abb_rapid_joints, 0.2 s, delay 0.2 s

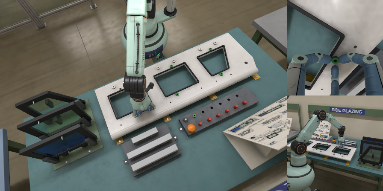R joints 29 30 91 6 51 -31, 454 -265 56, 0 0 -100, 100 -3 0, 20, tips 0 -18 132, 16 9 133, -16 9 133. Torso joints 232. Base. Camera 809 -328 866, -46 11 -88, 43 90 -11
MoveAbsJ [29.4,30.3,90.6,5.9,50.9,-31.4], vmax, fine, tool0;
g_MoveTo 20.4;
Set_thumb [0.0,-18.0,132.1];
Set_index [15.9,9.0,132.6];
Set_middle [-16.0,8.9,132.6];
Set_torso [232.2];
Set_base [0.0,0.0,0.0];

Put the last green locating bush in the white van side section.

MoveAbsJ [25.3,28.7,88.6,4.9,54.1,-32.2], vmax, fine, tool0;
g_MoveTo 29.5;
Set_thumb [0.0,-22.9,133.1];
Set_index [19.8,11.0,132.7];
Set_middle [-19.9,10.9,132.6];
